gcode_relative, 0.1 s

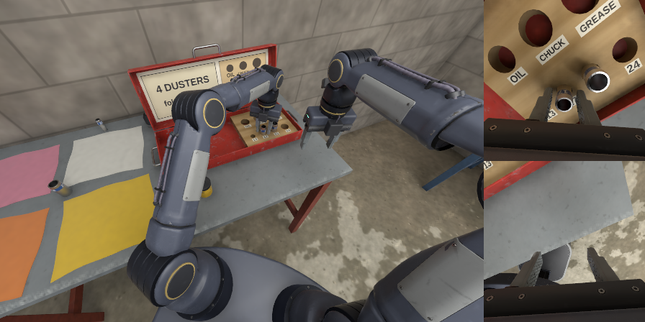R 473 -80 181, 0 0 -100, 34 -94 0, 69. L 627 105 53, -1 0 -100, -4 -100 0, 36. Base. Camera 45 22 591, 59 18 -79, 29 -96 0

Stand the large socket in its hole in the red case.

T2 G91 G1 X-0.1 Y0.2 Z5.2
